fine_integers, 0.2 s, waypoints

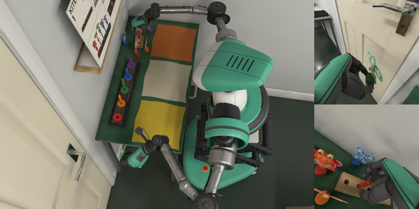R 585 -472 827, -1 0 -100, 100 -6 -1, 26, tips 15 26 125, 24 67 126, 6 68 126, -10 40 66, -21 39 59. L 516 304 883, 58 -22 -78, -37 -93 -1, 11, tips 15 -29 124, 15 -64 125, 6 -45 62, -10 -43 56, -22 -42 51. Base. Camera 278 706 2293, 8 -44 -89, -99 -14 -2
58479,-47205,82749,-22813,-21541,117,2647,1461,2604,12484,2401,6725,12552,611,6777,12593,-960,4025,6625,-2109,3897,5930,51624,30424,88336,28124,-5396,9793,1070,1481,-2873,12382,1513,-6420,12467,637,-4466,6243,-1007,-4320,5559,-2204,-4218,5054,0,0,0

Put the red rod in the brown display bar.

58486,-47208,82768,-22797,-21566,121,1455,1461,3304,12484,2401,6125,12552,611,6177,12593,-963,4031,6625,-2090,3888,5933,51625,30423,88334,28124,-5396,9792,0,1643,-4177,12086,1744,-5190,12151,635,-4474,6244,-1020,-4347,5548,-2166,-4218,5047,19,0,1
